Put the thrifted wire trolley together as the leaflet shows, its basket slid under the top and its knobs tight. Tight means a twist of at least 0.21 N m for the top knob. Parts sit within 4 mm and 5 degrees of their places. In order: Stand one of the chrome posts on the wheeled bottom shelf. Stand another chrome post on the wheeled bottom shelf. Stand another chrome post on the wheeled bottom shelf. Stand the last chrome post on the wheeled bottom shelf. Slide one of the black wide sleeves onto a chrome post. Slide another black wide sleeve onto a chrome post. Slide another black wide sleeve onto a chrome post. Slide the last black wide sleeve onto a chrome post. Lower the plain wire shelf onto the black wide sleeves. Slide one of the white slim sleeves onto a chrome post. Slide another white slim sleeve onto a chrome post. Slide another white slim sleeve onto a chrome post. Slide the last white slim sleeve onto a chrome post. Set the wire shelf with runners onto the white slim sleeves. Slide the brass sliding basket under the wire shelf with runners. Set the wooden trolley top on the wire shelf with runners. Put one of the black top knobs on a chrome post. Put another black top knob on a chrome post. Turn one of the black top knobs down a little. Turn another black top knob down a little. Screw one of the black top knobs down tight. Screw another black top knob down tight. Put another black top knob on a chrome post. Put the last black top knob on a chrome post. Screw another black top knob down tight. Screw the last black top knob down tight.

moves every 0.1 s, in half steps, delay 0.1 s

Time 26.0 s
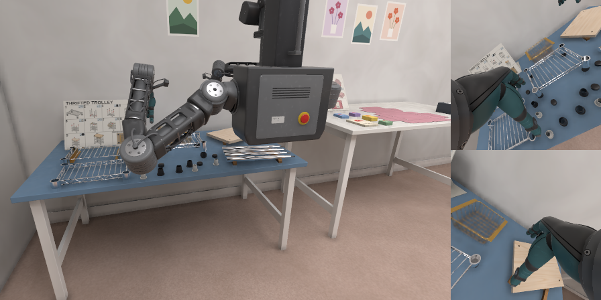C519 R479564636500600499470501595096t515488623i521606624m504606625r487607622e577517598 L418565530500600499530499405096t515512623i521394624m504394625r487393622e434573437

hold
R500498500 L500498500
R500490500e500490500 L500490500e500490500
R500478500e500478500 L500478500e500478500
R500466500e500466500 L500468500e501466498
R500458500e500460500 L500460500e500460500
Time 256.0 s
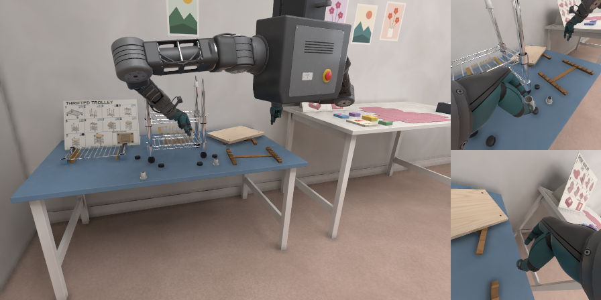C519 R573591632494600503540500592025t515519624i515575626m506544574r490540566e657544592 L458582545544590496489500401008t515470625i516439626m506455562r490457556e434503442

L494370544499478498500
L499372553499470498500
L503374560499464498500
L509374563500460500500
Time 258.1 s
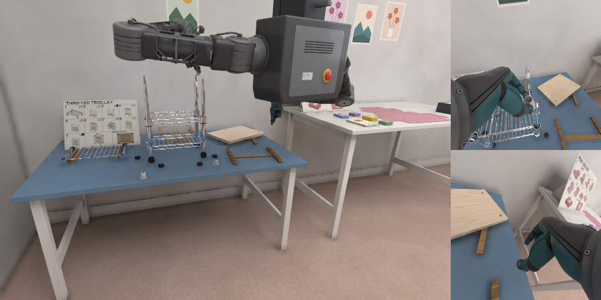C519 R573591632494600503540500592025t515519624i515575626m506544574r490540566e657544592 L467517578541589519541501409008t515470625i516439626m506455562r490457556e429490459

L522508520
L510504510
hold
hold
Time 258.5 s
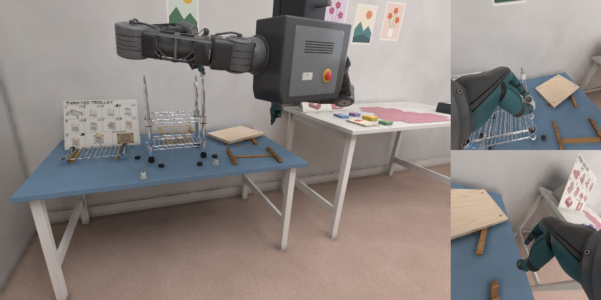C519 R573591633494600503540500592025t515519624i515575626m506544574r490540566e657544592 L470518581541589519541501409008t515470625i516439626m506455562r490457556e428489465

hold
L500502500
L500508500
L500512500
L500512500498500501500
L501512502496500500500
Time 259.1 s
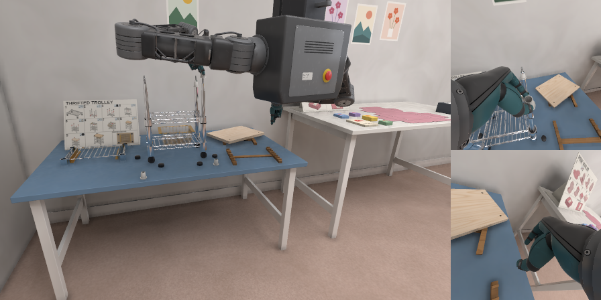C519 R573591633494600503540500592025t515519624i515575626m506544574r490540566e657544592 L470519581541589519541501409008t515470625i516439626m506455562r490457556e428490465

L500512504494500497500
L498512505493500495500
L497510506491500496500t503487496e498492510
L497510506491500496500
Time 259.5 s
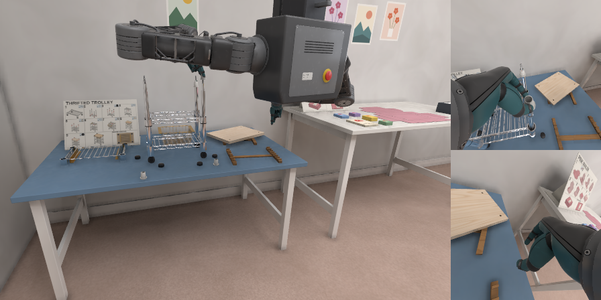C519 R574591633494600503540500592025t515519624i515575626m506544574r490540566e657544592 L470522582542589516541497409008t515470625i516439626m506455562r490457556e428490467

L497508506491500496500
L497512506491500496500
L497512506492500498500
L497512506494500497500
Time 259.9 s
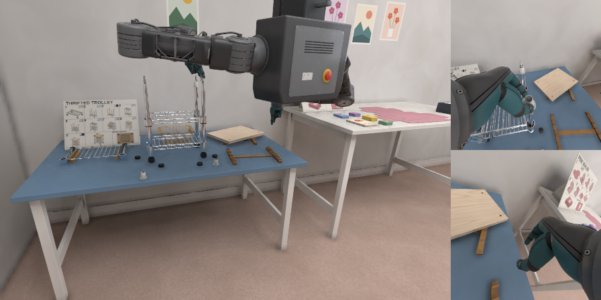C519 R573591633494600503540500592025t515519624i515575626m506544574r490540566e657544592 L470524583545589510541490409008t517470624i516439626m506455562r490457556e428489470

L500510504495500498500
L499510503495500498500
L498510501
L498508501497500499500t500487496
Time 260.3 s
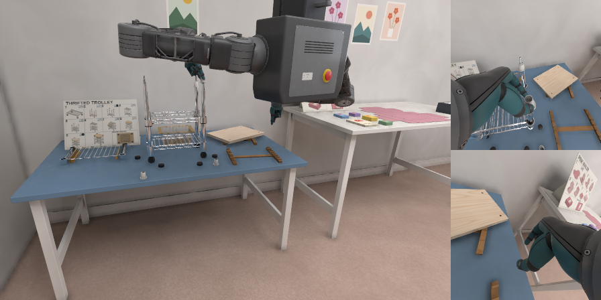C519 R573591633494600503540500592025t515519624i515575626m506544574r490540566e657544592 L470526584546589506541485410008t517470624i516439625m506455562r490457556e427489472

L500506500497500499500
L500506500497500499500
L500508500500500500500
L502506495509500504500
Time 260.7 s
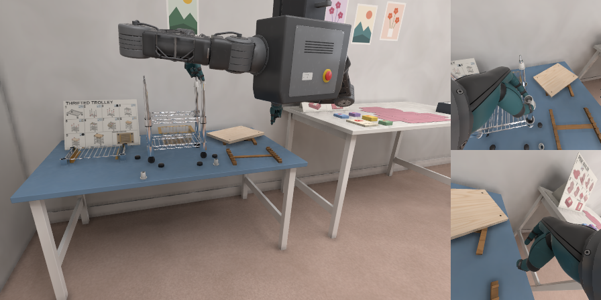C519 R573591633494600503540500592025t515519624i515575626m506544574r490540566e657544592 L469527584547588505541483410008t516470624i516439625m506455562r490457556e427489473

L503506489518500508500
L506506486524500510500
L507506487521500509500
L504502491514500506500
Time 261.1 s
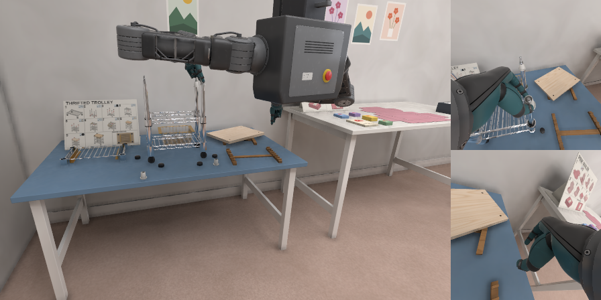C519 R573591632494600503540500592025t515519624i515575626m506544574r490540566e657544592 L470529582542590513541494409008t516470624i516439626m506455562r490457556e427491468

hold
L500500500
hold
hold
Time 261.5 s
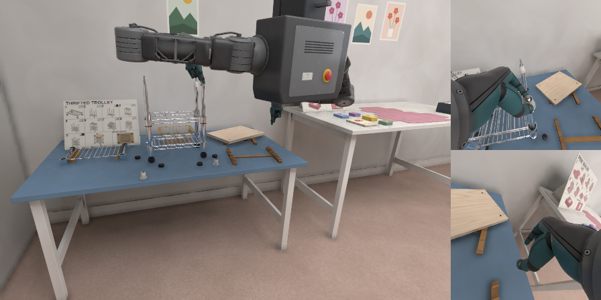C519 R573591633494600503540500592025t515519624i515575626m506544574r490540566e657544592 L470529581540590519541501409008t516470624i516439626m506455562r490457556e428492464

L500510500
L500520500
L500528500
L500528500
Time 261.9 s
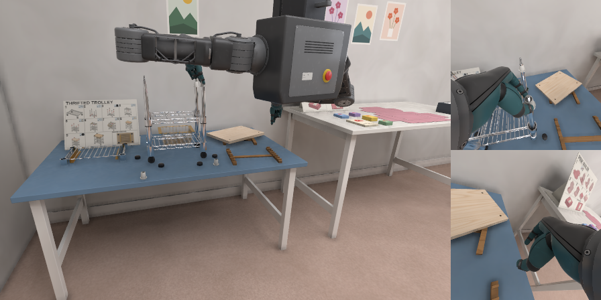C519 R573591633494600503540500592025t515519624i515575626m506544574r490540566e657544592 L470531581540590519541501409008t516470624i516439626m506455562r490457556e428493464

L500522500
L500516500
hold
hold
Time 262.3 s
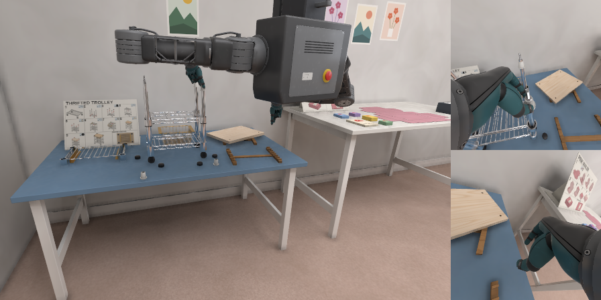C519 R573591633494600503540500592025t515519624i515575626m506544574r490540566e657544592 L470535581540590519541501409008t516470624i516439626m506455562r490457556e428494464

hold
Lt500493499i500506499
Lt500501500i500501500
Lt500502500i500498500
Lt500504500i500496500
Lt500510500i500489500m500500502r500501502
L500500500t500511500i500488500m500501507r500502506
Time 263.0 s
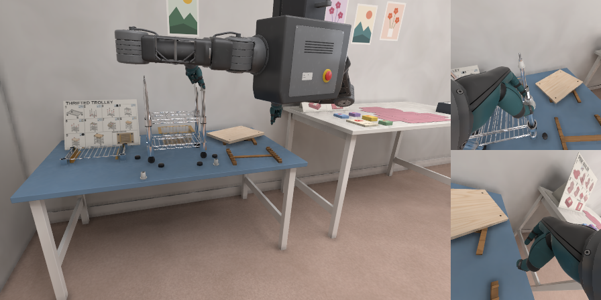C519 R573591633494600503540500592025t515519624i515575626m506544574r490540566e657544592 L470536581540590519541501409012t516472625i516436626m506455562r490457556e428494464

Lt500506500i500492500m500501506r500502508
Lt499502500m500500506r500502506
Lm500500506r500501504
Lr500500503
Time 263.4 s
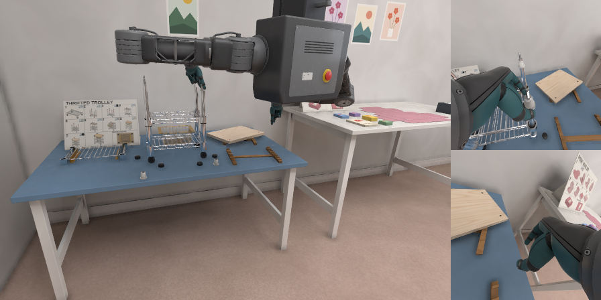C519 R573591633494600503540500592025t515519624i515575626m506544574r490540566e657544592 L470536581540590519541501409026t516481625i516425626m506456569r490459563e428494464

hold
hold
L495496498m500500501
L488492495
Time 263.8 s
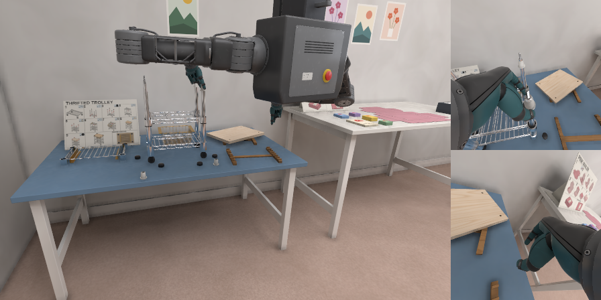C519 R573591633494600503540500592025t515519624i515575626m506544574r490540566e657544592 L470536581540590519541501409026t515481625i516425626m506456574r490459566e428494464

L476488488
L462486480
L457500471
L461526466500502500500
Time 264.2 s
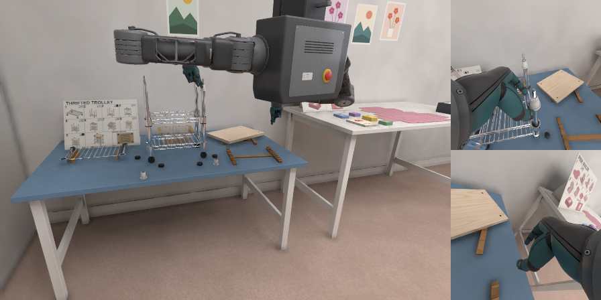C519 R574591633494600503540500592025t515519624i515575626m506544574r490540566e657544592 L466534579540590519541501409026t515481625i516425626m506456574r490459566e428494461

L477562462500504500500
L492594459498506501500
L505614454498506501500
L515620451498506501500
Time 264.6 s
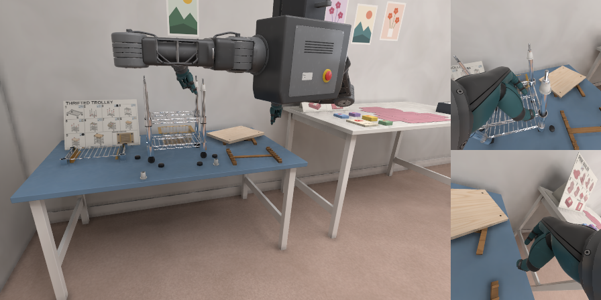C519 R573591633494600503540500592025t515519624i515575626m506544574r490540566e657544592 L461544572541590518539501408026t515481625i516425626m506456574r490459566e430497452

L522618447501506502500
L530614445499508503500
L534614450
L541616462498506501500e496516509
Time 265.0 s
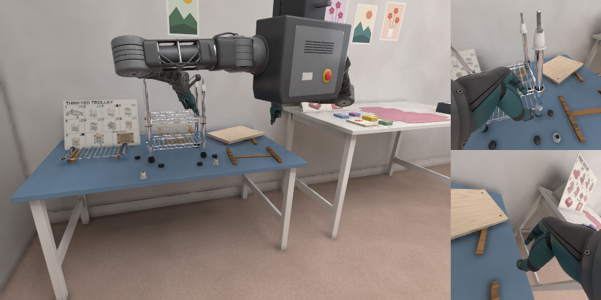C519 R573591633494600503540500592025t515519624i515575626m506544574r490540566e657544592 L465567561540590516534501406026t515481625i516425626m506456574r490459566e433502445

L544618476500506500500
L547618491
L549620494500504500500
L548614497
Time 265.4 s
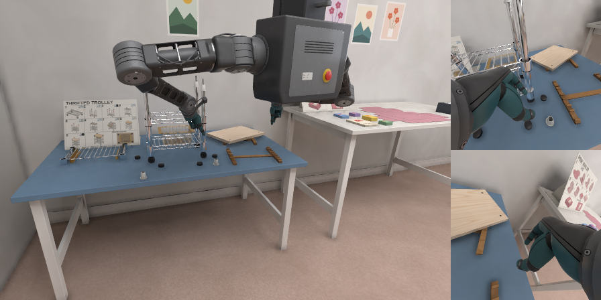C519 R573591633494600503540500592025t515519624i515575626m506544574r490540566e657544592 L474591555541590514531500405026t515481625i516425626m506456574r490459566e431507450

L538594498499504503500
L527568499
L513538500
hold
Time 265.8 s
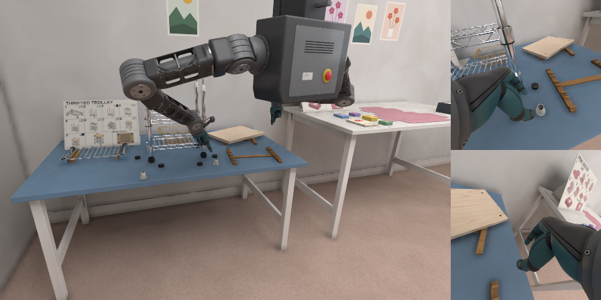C519 R574591633494600503540500592025t515519624i515575626m506544574r490540566e657544592 L482610554541591512528500404026t515481625i516425626m506456574r490459566e431519458

L500504500
hold
hold
hold
hold
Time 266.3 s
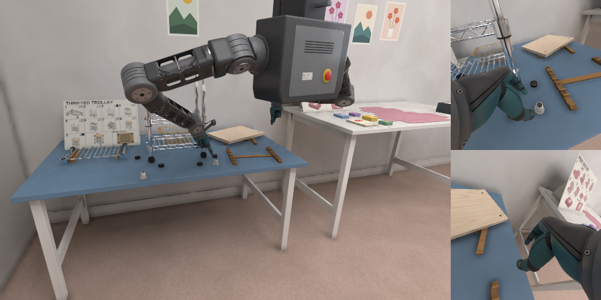C519 R573591633494600503540500592025t515519624i515575626m506544574r490540566e657544592 L483612554540591512528500404026t515481625i516425626m506456574r490459566e432521458

L504508503
L510518506
L520532512
L527540517e507536530
L526546515e509538529
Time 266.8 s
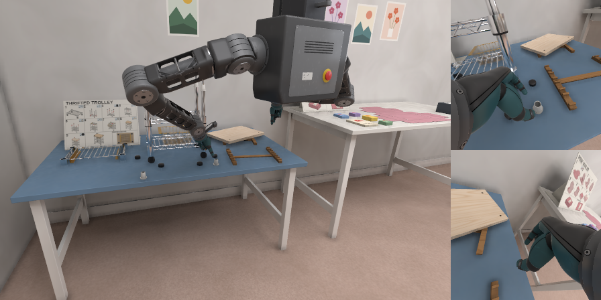C519 R573591633494600503540500592025t515519624i515575626m506544574r490540566e657544592 L484615555540591512528500404026t515481625i516425626m506456574r490459566e432524460

L522544511e511536524
L514538506
L508530502
L504522503
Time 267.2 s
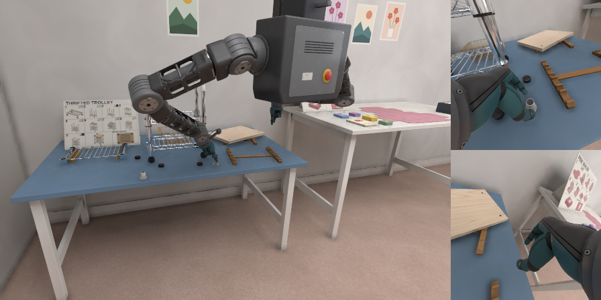C519 R574591633494600503540500592025t515519624i515575626m506544574r490540566e657544592 L489624558540591512528500404026t515481625i516425626m506456574r490459566e434531465

L501514502
hold
L500502500
hold
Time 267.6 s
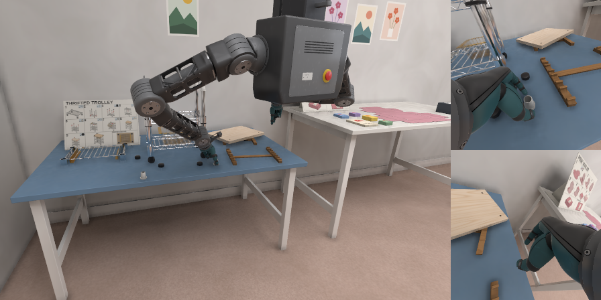C519 R573591633494600503540500592025t515519624i515575626m506544574r490540566e657544592 L489627558540591512528500404026t515481625i516425626m506456574r490459566e435533466

hold
Lt500494500i499507500
hold
Lt500494500i500507500
Lt500495500i501508500
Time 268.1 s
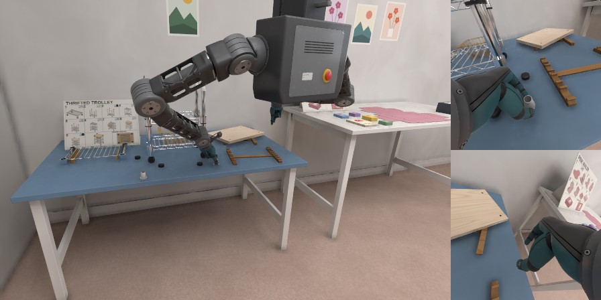C519 R573591633494600503540500592025t515519624i515575626m506544574r490540566e657544592 L490627558540591512528500404018t515476625i515431626m506456574r490459566e435533466

Lt500495500i501508500
Lt500495500i500508500
Lt500495500i500508500
Lt500497499i500505498
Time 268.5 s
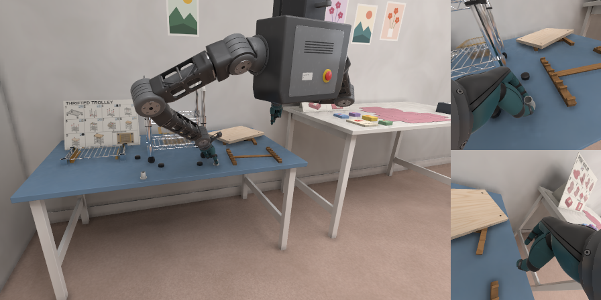C519 R573591633494600503540500592025t515519624i515575626m506544574r490540566e657544592 L490627558540591512528500404010t515472625i515438627m506456574r490459566e435533466

Lt501493498i502509497m500500498r500500498
Lt501488496i502512495m500500497r500500497
Lt501486496
Lt501486496i502513496m500500497r500500497
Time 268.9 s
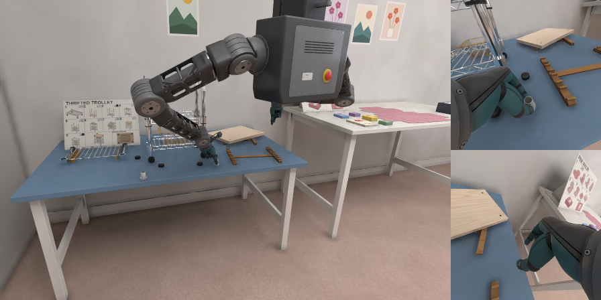C519 R574591633494600503540500592025t515519624i515575626m506544574r490540566e657544592 L490627558540591512528500404009t515472624i516440626m506456572r490459564e435533466

Lm500500497r500500497
Lt501487497m500500497
L500498500m500500497r500500497
hold
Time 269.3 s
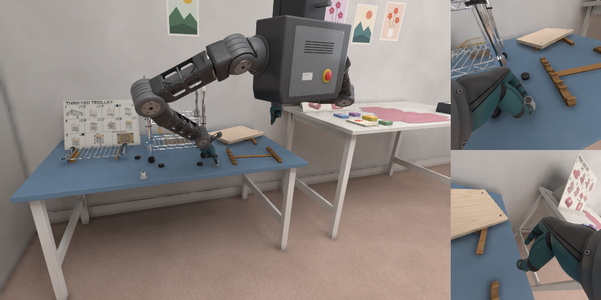C519 R573591633494600503540500592025t515519624i515575626m506544574r490540566e657544592 L490627558540591512528500404008t515471624i516440626m507456569r490459561e435533466

L500496500m500500497r500499497
L500492500
L500476500m500500497r500499498
L499458498
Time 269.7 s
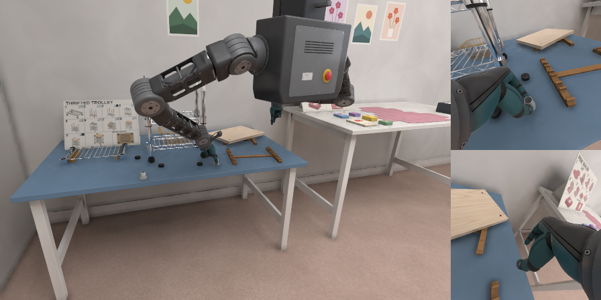C519 R574591633494600503540500592025t515519624i515575626m506544574r490540566e657544592 L490626558540591512528500404009t515471625i516440626m507456566r490458557e435533466

L491436496m500499497r500499499
L479418491
L460402485e480420463
L444392476
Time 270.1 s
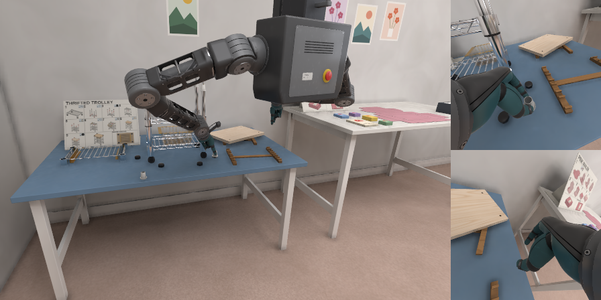C519 R574591633494600503540500592025t515519624i515575626m506544574r490540566e657544592 L487612557540591512528501404009t515471625i516440626m507455563r490457556e433525462

L429384474
L426384472499498498500
L425384483499490498500
L426388501499480498500
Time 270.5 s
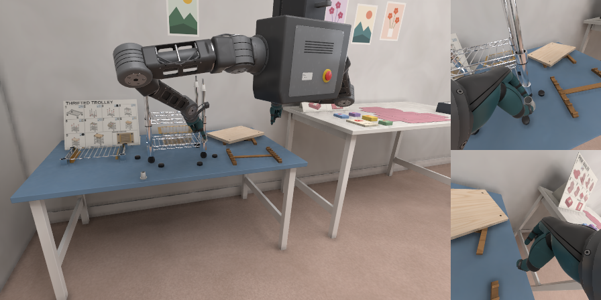C519 R573591632494600503540500592025t515519624i515575626m506544574r490540566e657544592 L473590552540591513530500405009t515471624i516440626m507455563r490457556e432507449

L424390520502468499500
L422392537502456499500
L422394544499448498500
L420394550499444498500
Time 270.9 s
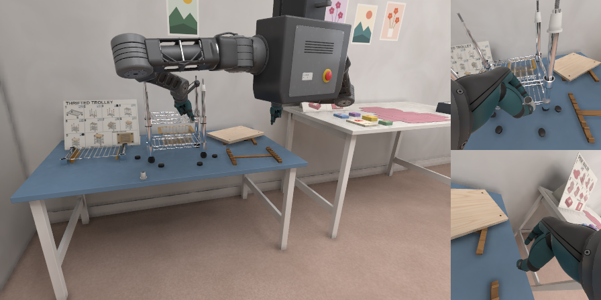C519 R574591632494600503540500592025t515519624i515575626m506544574r490540566e657544592 L457568557536590523552501415009t515471624i516440626m507455563r490457556e435501439

L420394550500444500500
L422394549500444500500
Re500500500 L423394550500446500500e478476557
L423394550500446500500
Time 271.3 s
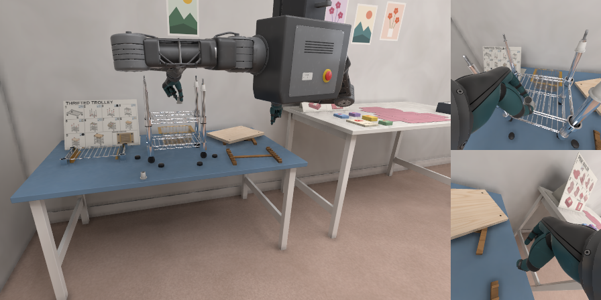C519 R573591632494600503540500592025t515519624i515575626m506544574r490540566e657544592 L441547567526590534581500441009t515471624i516440626m507455563r490457556e433499445

L421394551501446502500
L423400550500446500500
L417410553500450500500
L406426557500458500500t503487497r500499499e492468586
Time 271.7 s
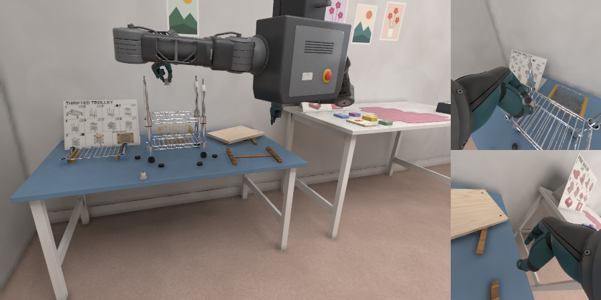C519 R573591632494600503540500592025t515519624i515575626m506544574r490540566e657544592 L424526578511590542597500474009t515471624i516440626m507455563r490457556e428493459

L396448560500466500500e497470583
L391466559500474500500
L403482552500482500500
L427490537501488502500
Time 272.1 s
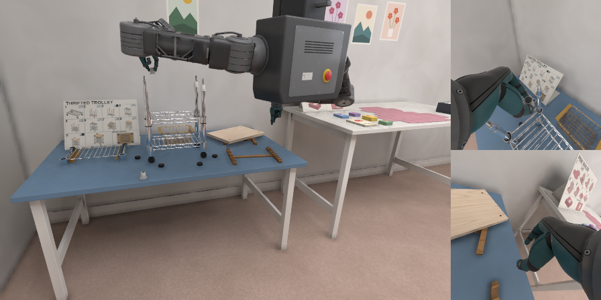C519 R573591633494600503540499592025t515519624i515575626m506544574r490540566e657544592 L403516590502590543600499496009t516471625i516440626m507455563r490456555e428487476

L458496523
L481500510499498503500
hold
hold
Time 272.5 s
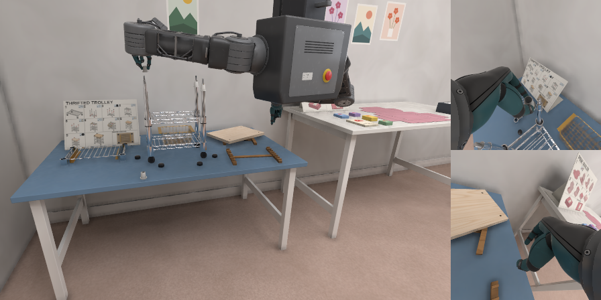C519 R573591632494600503540500592025t515519624i515575626m506544574r490540566e657544592 L395515594500590543600500500009t516471625i516440626m507455563r490456555e428487483

hold
hold
Lt500487497
hold
L495502507
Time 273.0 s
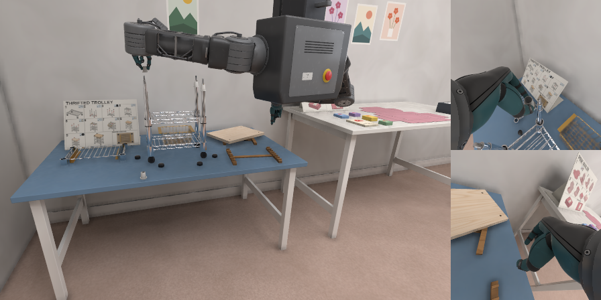C519 R573591633494600503540500592025t515519624i515575626m506544574r490540566e657544592 L395515594499590543600500500009t516471625i516440626m507455563r490456555e428487483

L492504518
L486506533
L481508542
L481510537
